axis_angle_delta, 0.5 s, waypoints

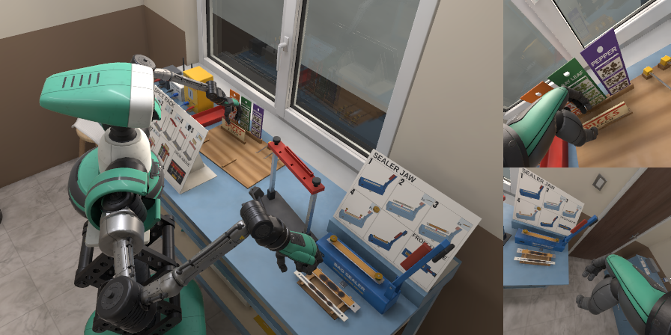R 436 -452 461, 0 0 -100, 100 1 0, 38, tips 15 21 124, 23 73 126, 6 73 125, -10 40 66, -21 39 59. L 428 641 103, 4 -5 -100, -80 -60 0, 36, tips 15 -22 124, 23 -73 125, 7 -72 125, -10 -41 66, -22 -39 60. Base. Camera 202 -1042 1317, 14 73 -66, 99 -15 4

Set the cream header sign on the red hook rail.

right position: 0.0 0.0 0.0; thumb: 0.0 -0.1 -0.1; middle: 0.0 0.1 0.0; ring: 0.0 0.0 0.0; little: 0.1 0.0 -0.1
left position: 0.4 0.0 -2.5; rotation: -0.19 0.73 -0.66 0.1; gripper: 2.0; thumb: -0.1 -0.8 0.0; index: 0.0 0.8 0.0; middle: 0.0 1.0 0.0; ring: 0.0 0.0 -0.1; little: 0.1 0.0 -0.1
base: 0.0 0.0 0.0
